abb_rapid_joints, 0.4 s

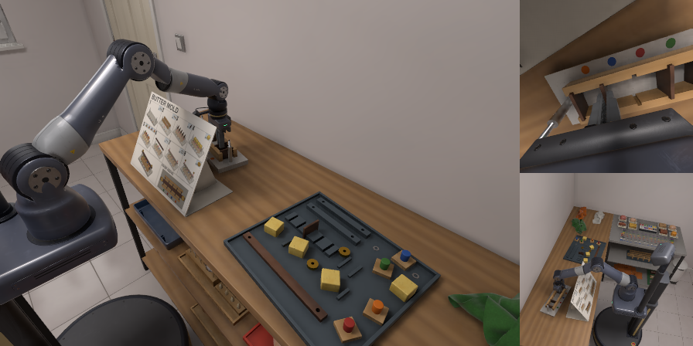R joints -9 62 51 0 67 20, 657 96 61, 0 0 -100, 19 98 0, 5. Torso joints 575. Base. Camera 70 -800 649, 55 61 -57, 74 -67 0
MoveAbsJ [-9.1,62.1,51.4,0.1,66.6,19.8], vmax, fine, tool0;
g_MoveTo 4.9;
Set_torso [574.8];
Set_base [0.0,0.0,0.0];

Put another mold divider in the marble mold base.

MoveAbsJ [-9.0,62.1,51.3,0.1,66.7,19.8], vmax, fine, tool0;
g_MoveTo 16.6;
Set_base [0.0,-0.2,0.0];
